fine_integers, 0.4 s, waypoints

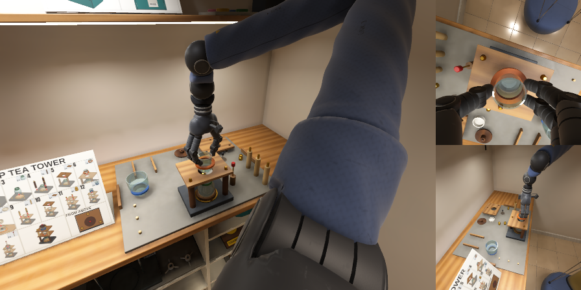R 429 -612 1043, 0 0 -100, 35 94 0, 49, tips 0 -36 176, 15 36 178, -15 36 178. Base. Head -62 32. Camera 94 -88 1482, 40 -75 -53, -88 -47 0
42855,-61191,104348,-5509,-30898,-10,4933,0,-3611,17619,1517,3558,17756,-1517,3585,17778,0,0,0,-10826,5574

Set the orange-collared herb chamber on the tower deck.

42910,-61193,103321,-5506,-30910,-2,3450,0,-2505,17344,1517,2729,17573,-1517,2706,17588,5,11,1,-10801,5582
